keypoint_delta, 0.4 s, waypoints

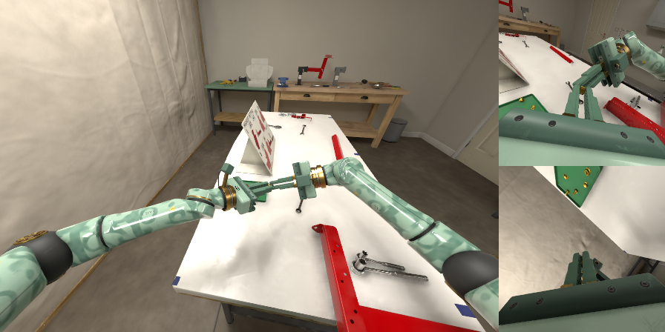R 80 363 408, -92 37 16, 20 76 -62, 5. L 54 357 392, 85 17 49, 50 -1 -86, 11. Base. Head 0 35. Camera 530, 0 57 82, 100 0 0

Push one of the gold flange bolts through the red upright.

R500501500497488508503511490 L500500500495501510505500492 B500500500
